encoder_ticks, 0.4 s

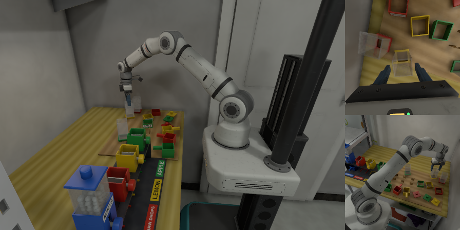R joints 32 52 68 0 61 -57, 631 -361 120, -1 1 -100, -42 91 1, 67. Torso joints 504. Base. Camera 275 688 549, 6 -90 -43, -100 -8 2
2416,2635,2822,2049,2740,1394,67,504,0,0,2048

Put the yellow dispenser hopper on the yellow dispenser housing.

2416,2649,2827,2049,2722,1395,64,504,0,0,2048
